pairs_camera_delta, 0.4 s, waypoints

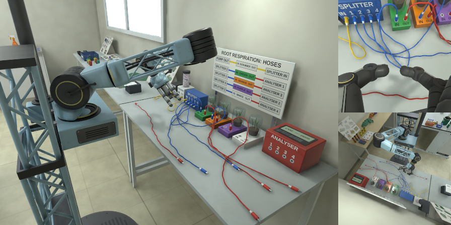R 3 -100 1340, 50 72 48, 30 38 -88, 21, tips 0 -24 158, 30 125 157, 0 21 160, -30 124 158. Base. Camera 659, 0 -90 -43

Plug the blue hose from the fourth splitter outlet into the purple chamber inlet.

position x=+17 y=+39 z=-51 rotation rx=-9.0 ry=-13.5 rz=-15.8 grip=+1 thumb thumb_x=+0 thumb_y=+0 thumb_z=+0 index index_x=+0 index_y=+0 index_z=+0 middle middle_x=+0 middle_y=+0 middle_z=+0 ring ring_x=+0 ring_y=+1 ring_z=-1 | base forward=+0 left=+0 turn_left=+0.0
